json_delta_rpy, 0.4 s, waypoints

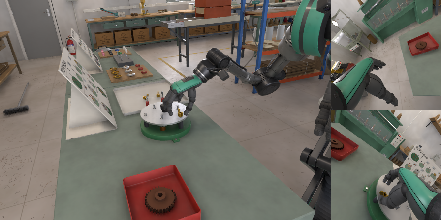R 424 -448 94, 20 -10 -98, 87 -44 22, 41, tips 15 19 124, 24 75 125, 6 75 125, -10 40 66, -22 39 60. L 460 1 264, 0 0 -100, -100 0 0, 96, tips 15 12 123, 21 -106 124, 4 -106 125, -13 -107 122, -28 -104 102. Camera 891 87 468, -54 -71 -46, -77 63 -6

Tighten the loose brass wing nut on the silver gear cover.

{"right": {"position": {"x": 35.3, "y": -14.1, "z": 4.1}, "rotation": {"roll": -1.0, "pitch": -2.3, "yaw": 0.0}, "grip": 0.52, "thumb": {"thumb_x": 0.0, "thumb_y": -5.2, "thumb_z": 0.0}, "index": {"index_x": 0.0, "index_y": 4.1, "index_z": 0.0}, "middle": {"middle_x": 0.0, "middle_y": 4.1, "middle_z": 0.0}, "ring": {"ring_x": 0.0, "ring_y": -0.2, "ring_z": 0.6}, "little": {"little_x": 0.2, "little_y": 0.0, "little_z": 0.0}}, "left": {"position": {"x": 0.3, "y": 0.0, "z": -0.1}}}
